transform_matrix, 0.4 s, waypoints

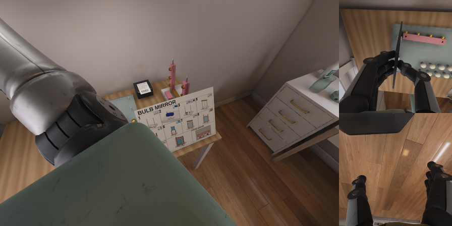R 92 -351 371, 0 -12 -99, 100 4 -1, 126, tips 0 -79 143, 23 77 145, 0 78 144, -23 78 145. L -133 871 1007, -8 3 -100, 94 -34 -9, 0, tips 0 11 144, 23 -6 147, 0 -7 146, -23 -7 146. Base. Head 49 53. Camera 99 59 1485, 40 45 -80, 75 -66 0
right matrix: -0.036 0.999 -0.001 0.092 0.992 0.035 -0.119 -0.351 -0.118 -0.006 -0.993 0.371; gripper: 0.126; thumb: 0.000 -0.079 0.143; index: 0.023 0.077 0.145; middle: 0.000 0.078 0.144; ring: -0.023 0.078 0.145
left matrix: 0.343 0.936 -0.078 -0.133 0.939 -0.341 0.035 0.871 0.006 -0.085 -0.996 1.007; gripper: 0.000; thumb: 0.000 0.011 0.144; index: 0.023 -0.006 0.147; middle: 0.000 -0.007 0.146; ring: -0.023 -0.007 0.146
base: 0.000 0.000 0.000
head: 0.849 0.921

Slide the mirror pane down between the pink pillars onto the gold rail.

right matrix: -0.036 0.999 -0.002 0.092 0.992 0.035 -0.119 -0.351 -0.119 -0.006 -0.993 0.371; thumb: 0.000 -0.080 0.143
left matrix: 0.342 0.936 -0.078 -0.106 0.940 -0.341 0.034 0.830 0.005 -0.085 -0.996 1.016; thumb: 0.000 -0.016 0.127; index: 0.023 0.011 0.138; middle: 0.000 0.007 0.139; ring: -0.023 0.007 0.139
head: 0.847 0.921
